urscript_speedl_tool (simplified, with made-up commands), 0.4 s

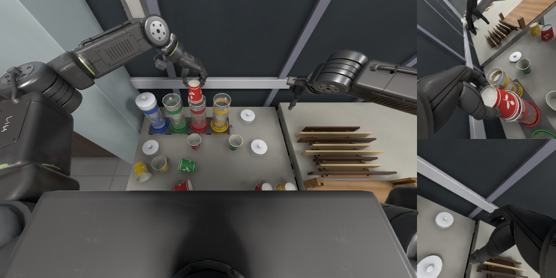R 301 383 361, 0 100 0, 30 0 95, 74, tips 13 -4 105, 17 83 105, 3 83 105, -11 84 102, -23 83 88. L -52 382 432, 0 100 0, -99 0 -10, 42, tips 13 -8 104, 18 -63 105, 3 -63 105, -10 -57 102, -23 -59 92. Base. Head 0 63. Camera 648, 0 89 45, 100 0 0

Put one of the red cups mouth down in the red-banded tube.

right: speedl(in_tool([0.000, 0.000, 0.000, 0.00, 0.00, 0.00]), a=5)
right: rq_move(19)
right: set_thumb([0.000, 0.000, 0.000])
right: set_index([0.000, 0.000, 0.000])
right: set_middle([0.000, 0.000, 0.000])
right: set_ring([0.000, 0.000, 0.000])
right: set_little([0.000, 0.000, 0.000])
left: speedl(in_tool([-0.001, -0.010, 0.070, 0.05, -0.04, 0.00]), a=5)
left: rq_move(168)
left: set_thumb([0.000, 0.000, 0.000])
left: set_index([0.000, 0.000, 0.000])
left: set_middle([0.000, 0.000, 0.000])
left: set_ring([0.000, 0.000, 0.000])
left: set_little([0.000, 0.000, 0.000])
set_base([0.000, 0.000, 0.000])
set_head([0.00, 0.00])
